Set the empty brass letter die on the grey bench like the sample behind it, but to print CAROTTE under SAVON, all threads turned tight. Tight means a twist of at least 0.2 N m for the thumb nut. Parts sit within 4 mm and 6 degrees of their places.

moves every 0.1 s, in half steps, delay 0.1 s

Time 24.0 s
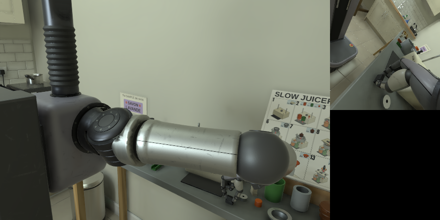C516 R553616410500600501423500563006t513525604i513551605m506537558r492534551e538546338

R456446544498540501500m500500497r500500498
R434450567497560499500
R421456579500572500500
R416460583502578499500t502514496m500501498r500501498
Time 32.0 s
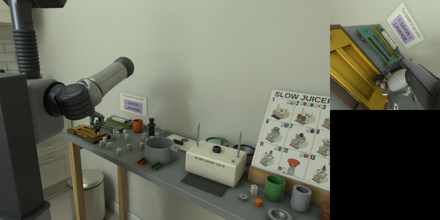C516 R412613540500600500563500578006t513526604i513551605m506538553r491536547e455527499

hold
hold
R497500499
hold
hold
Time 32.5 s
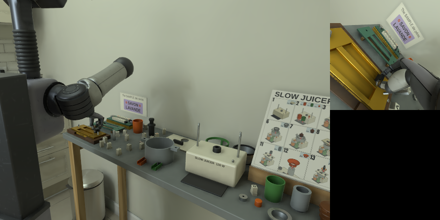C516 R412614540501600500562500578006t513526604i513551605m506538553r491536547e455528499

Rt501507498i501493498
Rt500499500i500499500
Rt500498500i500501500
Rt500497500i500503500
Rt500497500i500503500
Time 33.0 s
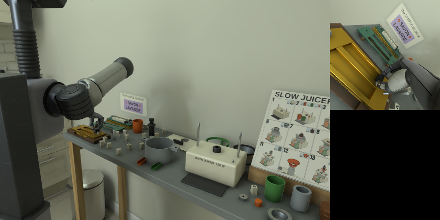C516 R412614540501600500562500578009t513524604i513553606m506538553r491536547e455528499

Rt500498500i500503500
Rt501500500
Rt500501500
R500488500t500494500i500510500m500499503r500499503e507498496
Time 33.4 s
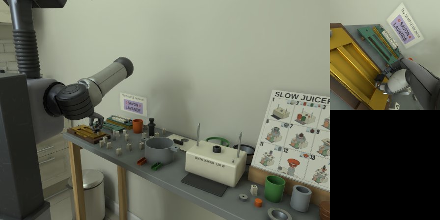C516 R411614539501600500562500578011t513522604i513555605m506538553r491536547e455528499

R502468499500498500500i500512500m500499506r500499504e513486487
R527454491500488500500i500508500m500499506r500500505e541472465
R566452478500468500500i500501500m500500505r500499505e582462430
R607462466500452500500m500500504r500499504e621468390
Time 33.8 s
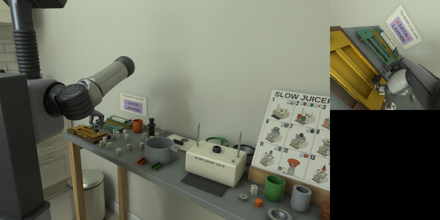C516 R414609539501600500559500581022t513517604i513565605m506536559r492535551e462524494

R631476456500440500500r500499503
R640490451500436500500
R642496450500434500500
R638498452498434501500
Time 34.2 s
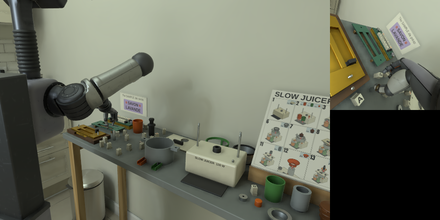C516 R437605532501600500527500596021t513516604i513564605m506536562r492534555e485523465

R628498455498438501500
R615500459500442500500
R600500466500448500500e505494410
R592498473501456497500e500500432
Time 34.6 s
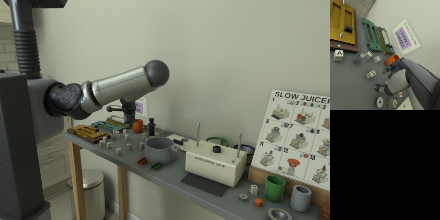C516 R460605524500600499490501599021t513516604i513564605m506537562r492534555e492526440

R589496476501460497500e511544431
R596500472501458497500e519614420
R608506464500448500500e517642431
R617510459498440501500e511606463
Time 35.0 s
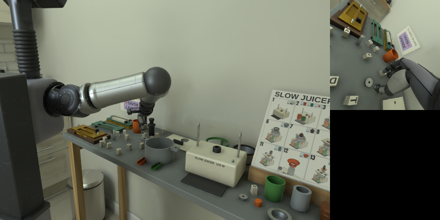C516 R477605519501600500466500594021t513516604i513564605m506537562r492534555e495541427

R616510457498438501500e503534497
R600512464499448498500
R567516480501464497500
R537520490501480497500
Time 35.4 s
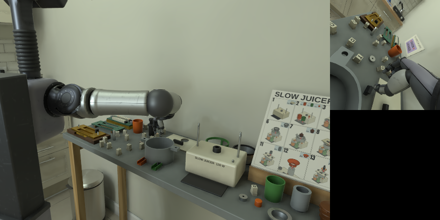C516 R497607512500600500436500577021t513516604i513564605m506537562r492534555e495544428

hold
hold
R498500501
hold
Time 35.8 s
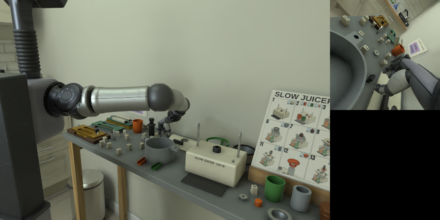C516 R500610511500600500432500573021t513516604i513564605m506537562r492534555e495542430

hold
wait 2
R492510496i500499500
R488522496t500505500i500494499m500500499
R487530494t500502501i500497500m499500500
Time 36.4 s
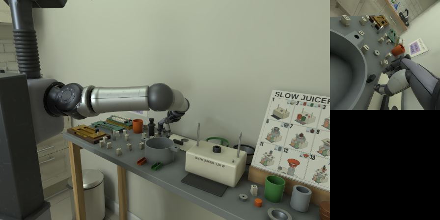C516 R499611511501600500432500573020t513517604i513562605m506537562r492534555e495543430

R490530495t500503500i500497500
R495528497t501507499i501493499m500500499r500500498
R497526499t500504500i500496500m500500501r500500501
R498516501t500503500i500497500r500500501
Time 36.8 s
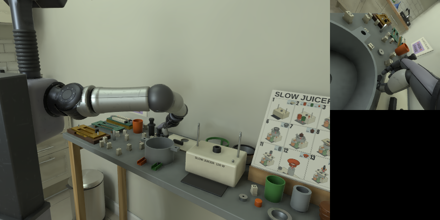C516 R498617510501600500432500573010t513523604i514556605m505536561r492534554e495543431

Rt499502501i499498501
R498500501t500503500i500497500
Rt500504500i500496500
Rt500505500i500495500
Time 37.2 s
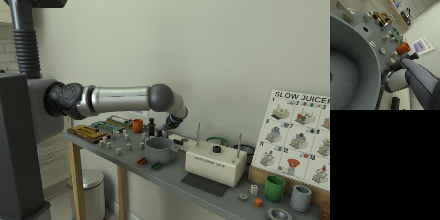C516 R498618511501600500432500573008t513525605i513554605m505536562r492534556e495543432

Rt500502499i500498499
Rt500507498i501493498m500500498r500500498
Rt501512496i502488496m500500497
Rt501514495i502487495r500500497
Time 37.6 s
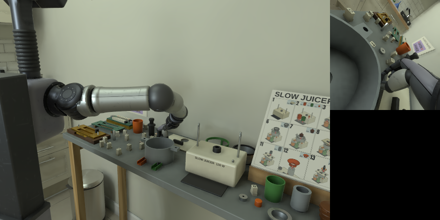C516 R498618511501600500432500573006t513526604i513552605m505537561r492534554e495543432

R498494501t501514495i502487495m500500497
R498478501t501514496r500500498
R490458501500496500500m500500497r500500498
R461444509498480501500r500500498
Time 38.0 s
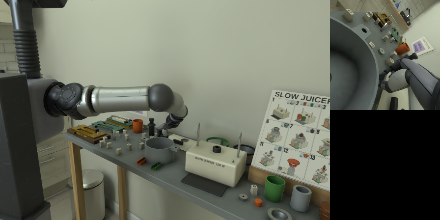C516 R498615511501600500432500573005t513527604i513552605m505537558r492534552e495543430

R425440517497462497500
R391446526496444495500m500500497r500500498
R371452531496434493500
R361462532496428495500
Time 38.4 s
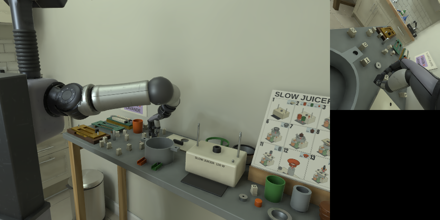C516 R482605514504600499414504550005t513527604i513552605m505537555r492534549e495535437

R357472533496426495500m500501498r500501498
R355482534498426494500
R355492532499426492500
R355496532500426494500
